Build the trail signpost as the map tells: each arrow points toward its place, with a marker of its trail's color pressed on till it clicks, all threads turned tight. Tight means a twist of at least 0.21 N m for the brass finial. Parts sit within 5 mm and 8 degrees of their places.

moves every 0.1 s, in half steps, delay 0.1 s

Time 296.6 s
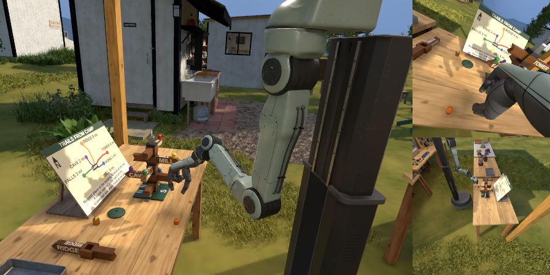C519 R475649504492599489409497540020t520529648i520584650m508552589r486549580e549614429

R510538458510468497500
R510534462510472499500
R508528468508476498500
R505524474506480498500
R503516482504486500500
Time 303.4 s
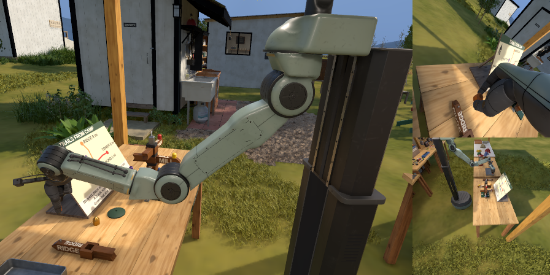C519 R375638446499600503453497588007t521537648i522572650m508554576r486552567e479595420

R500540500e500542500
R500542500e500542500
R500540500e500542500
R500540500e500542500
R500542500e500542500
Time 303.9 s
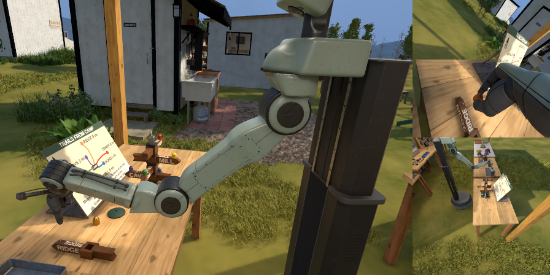C519 R375649446499600503453497588007t521537648i522572650m508554576r486552567e479607420

R500540500e500542500
R500540500e500542500
R500540500e500542500
R500534500e500542500
R500522500e498534500
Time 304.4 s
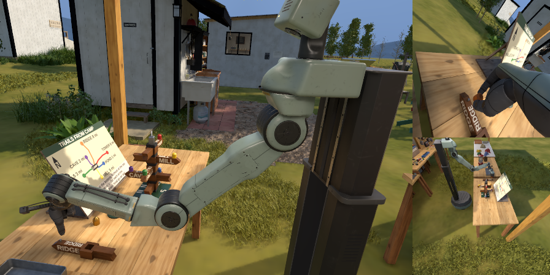C519 R375661446499600503453497588007t521537648i522572650m508554576r486552567e479619420

R500510500
hold
hold
R502502500
hold
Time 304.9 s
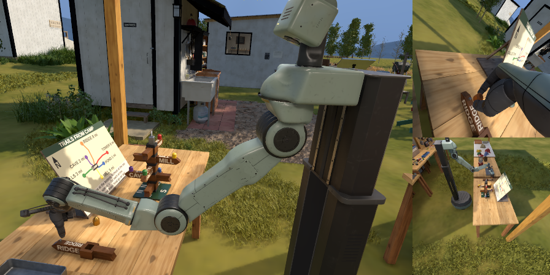C519 R375662446499600503453497588007t521537648i522572650m508554576r486552567e479623420

hold
R500502500
R500502498
hold
Rt501517495
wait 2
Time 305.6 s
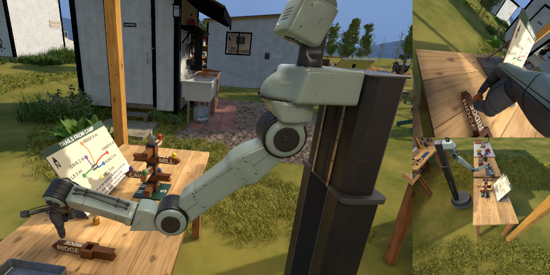C519 R375663446499600503453497588007t521537648i522572650m508554576r486552567e479623420

hold
hold
hold
R494510500
R488518499
R488520499
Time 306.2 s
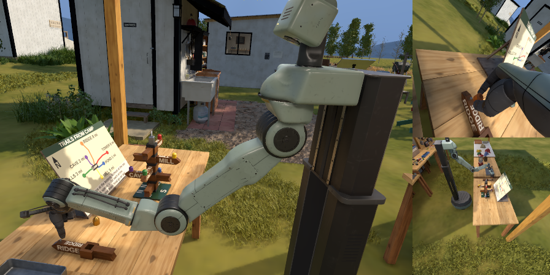C519 R375664446499600503453497588007t520537648i522572650m508554576r486552567e479623420

R490518499500500502500
R494516500
R496514500
R500514500
R500512500
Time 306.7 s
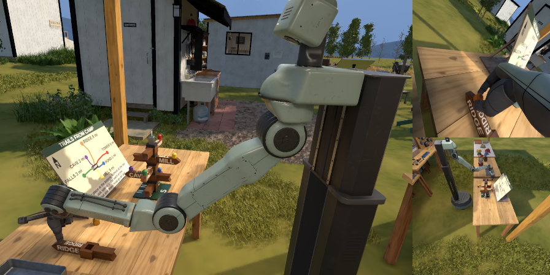C519 R372669446498600503453496588007t520537648i522572650m508554576r486552567e477621420

hold
R500502500
hold
hold
R500504500t503523492i503479492m500500501
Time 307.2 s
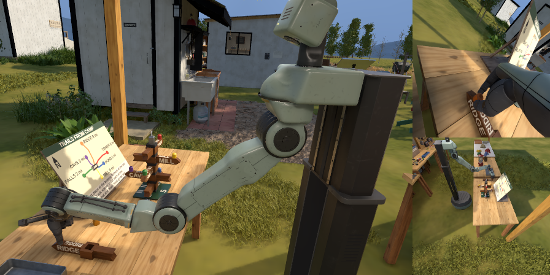C519 R372670446498600503453496588007t520537648i522572650m508554576r486552567e478622420

R500508500t506539482i507463481m500500502r500499501
R502516500t508553470i511450468m500500501
R502522502
R500528500t508552470i512449467m500500499r500501500
R500530502t509550471i512447466r500501499
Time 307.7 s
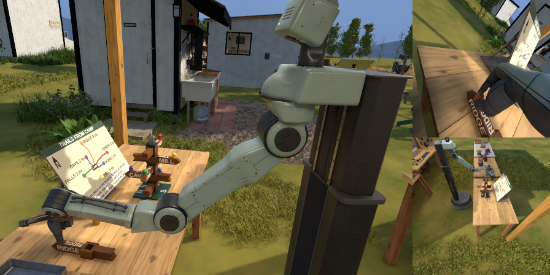C519 R372671445497600503453496588004t520541647i521574650m508554577r486551568e478622420

R500530504t508549472
R500530504
hold
hold
R500516504t504527489i506470488
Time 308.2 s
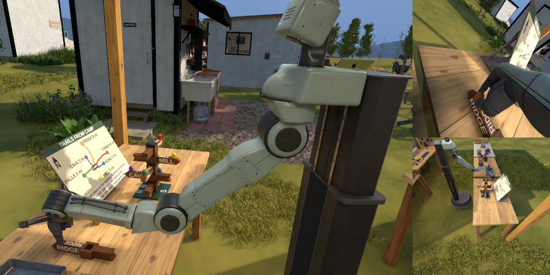C519 R372671445497600503453495588003t519542647i521575649m508554576r486552567e478622420

R500504504t501500500i500499500
R500502504t500499500i500501500
hold
R502502502t500501499i500501500
R502498500i500501500
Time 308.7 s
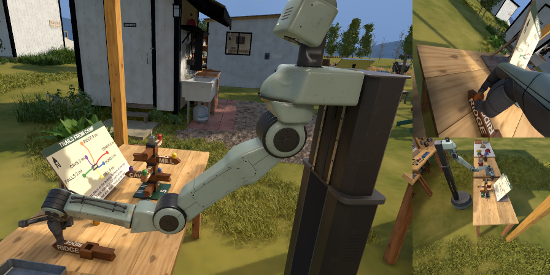C519 R372671446498600503453496588008t519538647i521577650m508554576r486552567e478622420

R504486500500502502500t500496500i499504500m500500501r500500501
R508470498498506504500t500494501i499505500m500500502r500499503
R516464493496512508500t501491501i499508500m500497505r500497507
R527468489495518512500t500490501i499509500m500499508r500497508
R533476488493522516500t500489501i499510500m500500507r500498507
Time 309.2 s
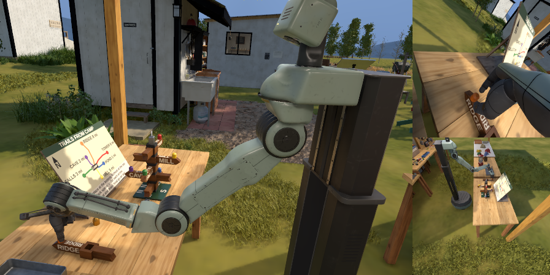C519 R375665445493600501459496591017t519531648i520584650m508552580r486549572e479624420

R537480486493524518500t500489501i500510500m500501507r500500505
R543486484495526520500t500490500i500509500m500500505r500500503
R545490482495526520500i500505500m500500504r500500502
R549496481495526522500i500501500
R553500479497526522500
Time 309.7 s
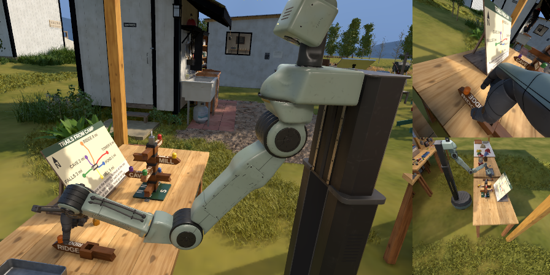C519 R386660440474597499483496598038t519517648i519597650m508552589r486548579e490633417

R555504477499526520500
R555504477499526520500
R549504479501524520500
R543504480501522518500
R535502484501518514500
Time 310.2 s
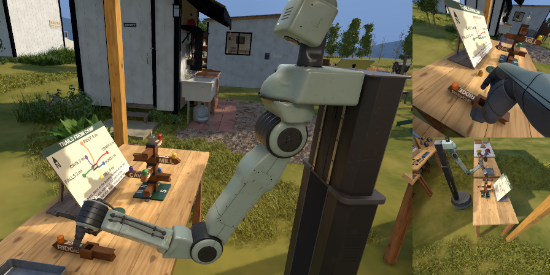C519 R400660435455589507507496600039t519517648i519596650m508553589r486548579e505643414

R527502489501512510500
R521502491502508506500
R512502495500506504500
R506502496500504502500
hold
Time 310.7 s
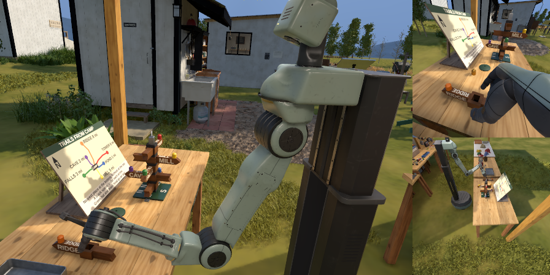C519 R405661432449585512517497598039t519517648i519596650m508553589r486548579e511646412

hold
hold
hold
R493514510
R487528521500502498500
R482540531500504498500
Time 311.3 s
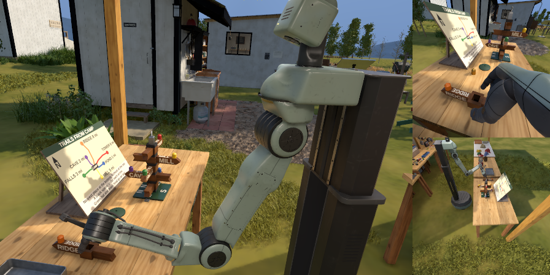C519 R405663434450585512518496598039t519517648i519596650m508553589r486548579e511646412

R482546533t500502501i500498500
R487546523500502500500t500505501i500495500
R493540514i500495500
R498530506t500504500i500495500
R500522502t500504500i500495500
